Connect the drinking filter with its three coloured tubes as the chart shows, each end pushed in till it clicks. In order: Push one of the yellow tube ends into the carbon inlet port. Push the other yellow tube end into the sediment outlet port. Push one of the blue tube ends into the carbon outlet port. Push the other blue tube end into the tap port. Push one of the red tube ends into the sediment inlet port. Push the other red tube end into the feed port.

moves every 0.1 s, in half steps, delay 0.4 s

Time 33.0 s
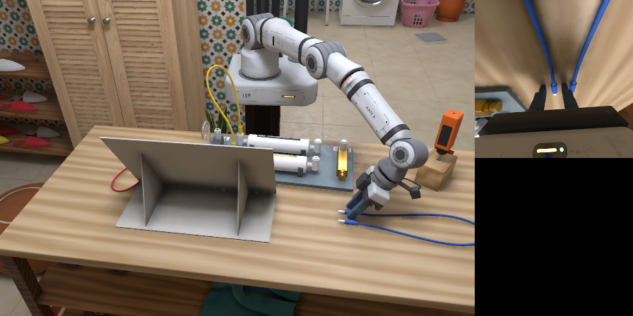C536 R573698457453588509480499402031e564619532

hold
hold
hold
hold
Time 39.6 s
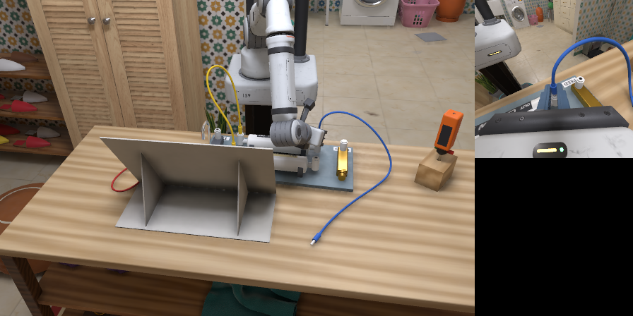C536 R562675522552547571580500440011e527574537

hold
hold
R500506500
R500500500
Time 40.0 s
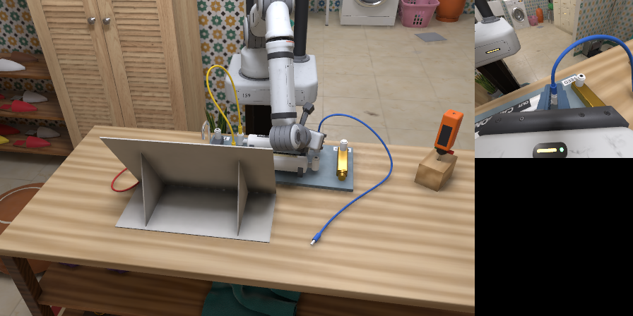C536 R561678522553546571580500440011e527577536

R500498500
hold
hold
hold
R500498500500500500519
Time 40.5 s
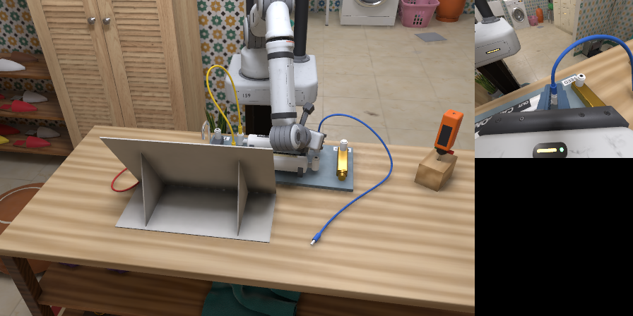C536 R561678522553547571580500440011e527576536

hold
hold
hold
R500498496498500500500
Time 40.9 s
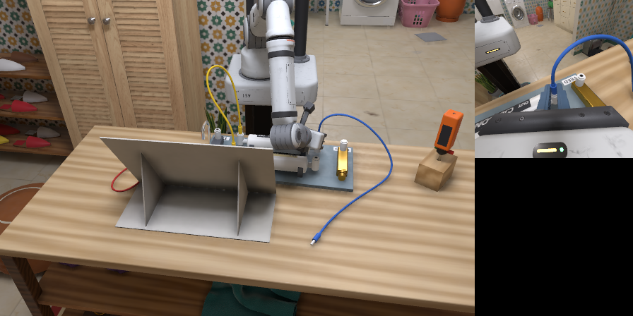C536 R562678522552548571580500440011e528576536

R498486482494502500500
R494474462488502500500
R492464440478502504500
R492460426472500508500
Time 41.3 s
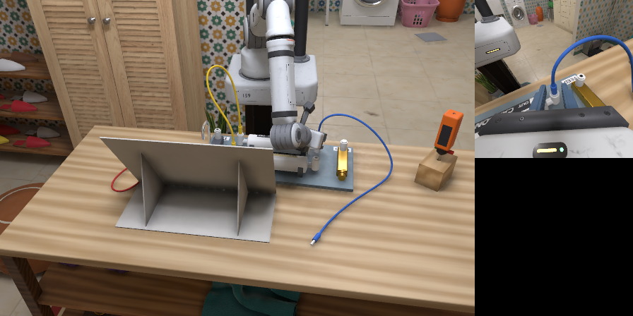C536 R562678522552548571580500440030e528576537

R492464426470496516500
R492474436472494524500
R494482440474494528500
R496484442474496528500
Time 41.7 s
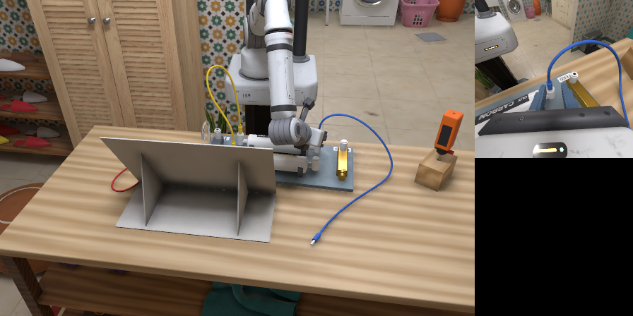C536 R560674515553554566580496440030e527573538

R494486440474498528500
R494488442472498528500
R496490442472498530500
R496492442472500530500
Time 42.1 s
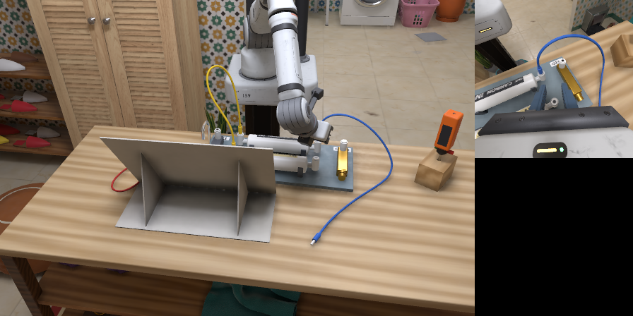C536 R559668501541573555582497443030e529568542

R496492440472500528500
R494494440472500526500
R496494438472502526500
R496496438470502526500
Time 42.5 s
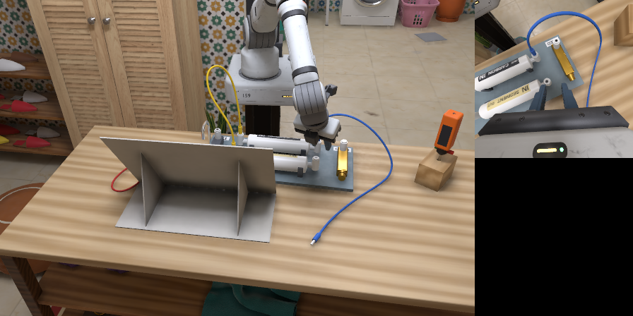C536 R557665489524588541583503445030e533566544

R496498438470502526500
R496500438468502526500
R496502436468504524500
R496504434468502524500
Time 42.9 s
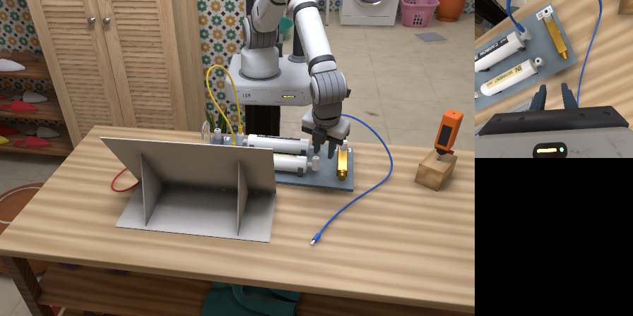C536 R556664476506597523582508443030e537566545

R494508434466502522500
R494512434466502520500
R492516434464500518500
R490524434464498518500
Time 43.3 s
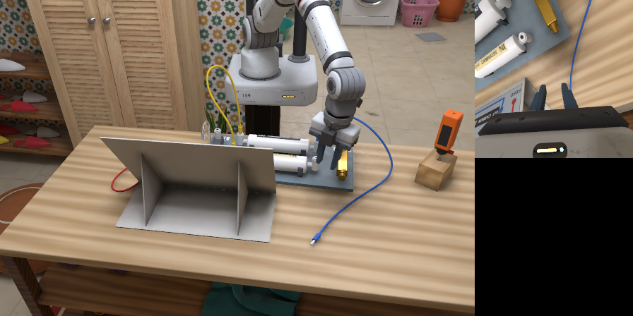C536 R555663464489599502579510440030e542567545

R486538432464496518500
R482552434466496516500
R478562446472494512500
R478564464478494508500
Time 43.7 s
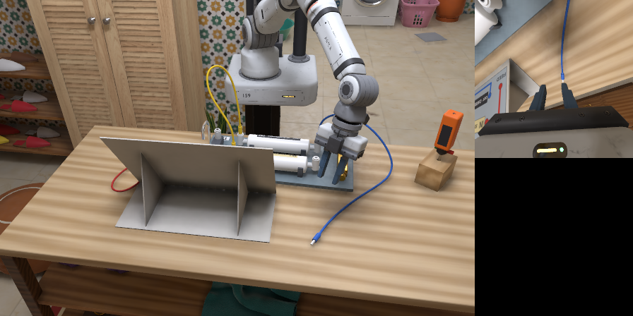C536 R554665450475594479577507437030e545571543

R478556482
R482546494496498502500
R488528498
R494516502
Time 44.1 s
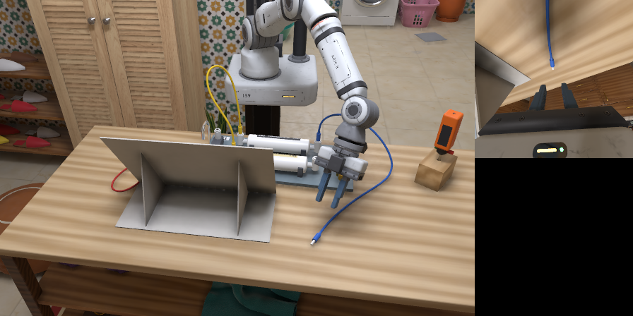C536 R551675437466584458579501438030e548579539

hold
hold
hold
R500518500498500502500
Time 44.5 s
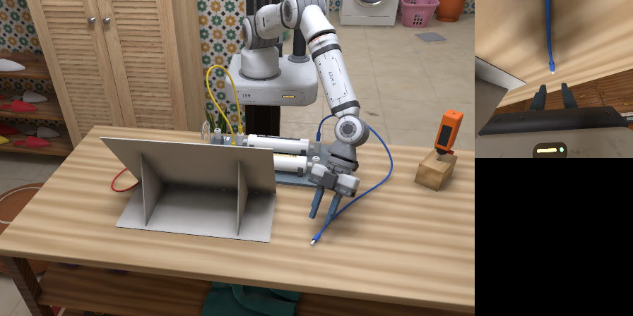C536 R548684434465581453580500440030e547584536

R500538502494500502500
R500554502
R500552502
R498542500502500500500
R498532500
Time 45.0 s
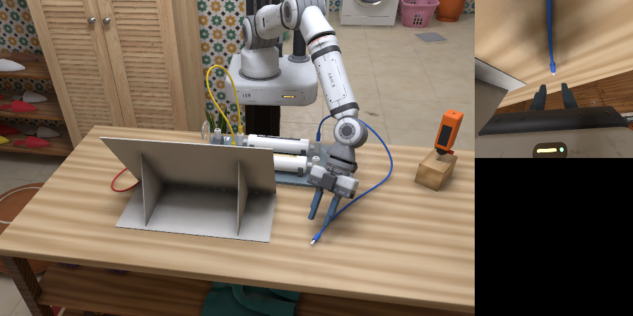C536 R547686435465581453580500440030e547585535

R500518500
R500510502
R500502500500500502500
R500500500
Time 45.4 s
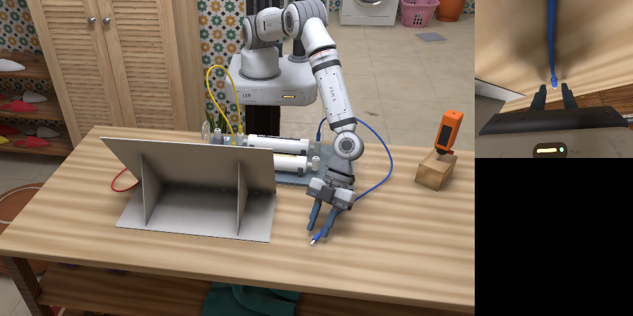C536 R547696435464580452580500440030e548591533

R500500500500500500470
hold
hold
hold
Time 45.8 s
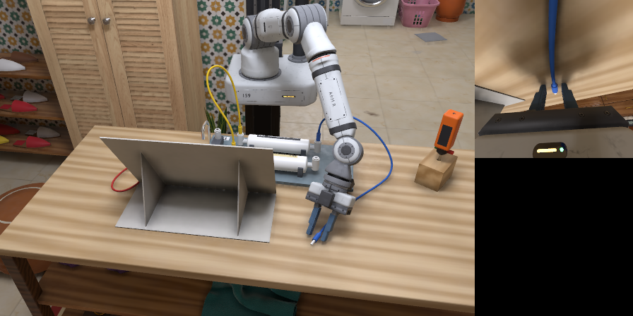C536 R547699435464580452580500440030e548593532

hold
hold
hold
hold
